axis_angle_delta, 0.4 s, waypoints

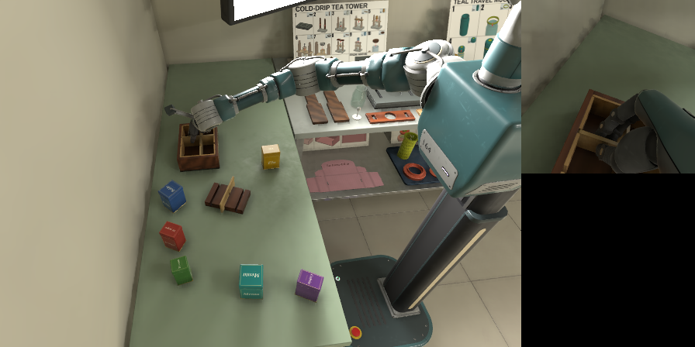R 651 -429 53, 33 -7 -94, -12 -99 3, 0, tips 15 39 124, 25 53 126, 6 55 125, -10 43 56, -22 42 51. Base. Camera 544 430 787, -10 -66 -74, -99 15 0

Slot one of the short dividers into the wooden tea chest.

position: -0.1 0.1 -0.6; rotation: -0.66 0.40 -0.64 0.8; gripper: 0.0; thumb: 0.2 1.3 -0.4; index: -0.3 -0.6 -0.2; middle: -0.1 -0.5 -0.2; ring: 0.0 0.0 0.0; little: 0.0 0.0 0.0
base: 0.0 0.0 0.0
